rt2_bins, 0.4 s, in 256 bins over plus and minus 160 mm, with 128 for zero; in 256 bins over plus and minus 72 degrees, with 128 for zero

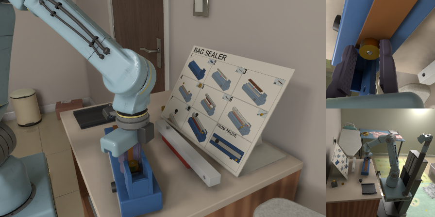R 370 -253 75, -1 0 -100, 88 48 0, 31. Base. Camera 211 -688 398, 43 81 -40, 88 -48 -2

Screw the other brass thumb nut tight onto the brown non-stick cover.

0 130 132 146 128 128 128 144 128 128 128
